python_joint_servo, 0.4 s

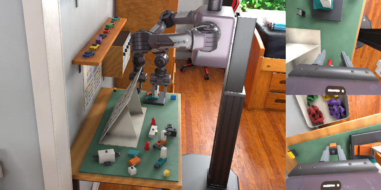R joints 78 34 -117 84 -56 -7 53, 472 -192 33, 0 0 -100, -100 5 0, 23. L joints 88 20 -113 121 -70 -14 102, 297 49 139, 0 0 -100, -100 -5 0, 51. Torso joints 740. Base. Camera 94 1689 954, 16 -88 -45, -98 -20 4
right.servo_j([1.364, 0.586, -2.036, 1.458, -0.978, -0.115, 0.932])
right.gripper.move(0.023)
left.servo_j([1.529, 0.347, -1.978, 2.113, -1.226, -0.250, 1.782])
left.gripper.move(0.051)
torso.move(0.740)
base.move(0.000, 0.000, 0.000)

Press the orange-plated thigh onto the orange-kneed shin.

right.servo_j([1.389, 0.605, -2.026, 1.493, -1.005, -0.111, 0.935])
right.gripper.move(0.017)
